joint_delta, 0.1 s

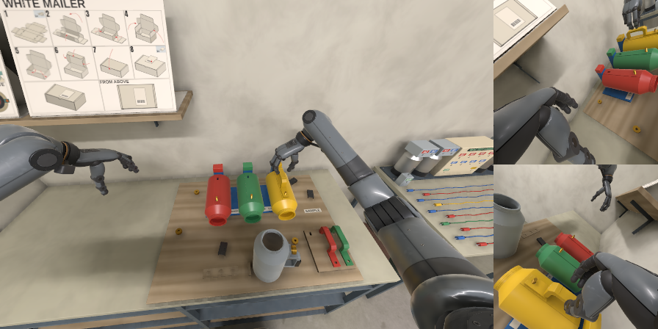R joints 47 37 -19 74 83 -94 -64, 633 -204 246, 1 1 -100, -2 100 1, 33, tips 17 22 124, 26 71 125, 6 71 125, -13 40 66. L joints 5 86 1 118 86 -60 5, 539 364 337, 0 0 -100, -91 42 0, 87, tips 17 5 123, 28 -98 125, 6 -99 125, -17 -99 121. Torso joints 781. Base. Head -5 41. Camera 134 -7 723, 75 -6 -66, -9 -100 0

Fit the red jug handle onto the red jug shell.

R494504503509502498503499t500501500i500499500m500500500r500500499 L499500501500500500500501t500501501i500500500m500500500r500500500 B500500500 E500500
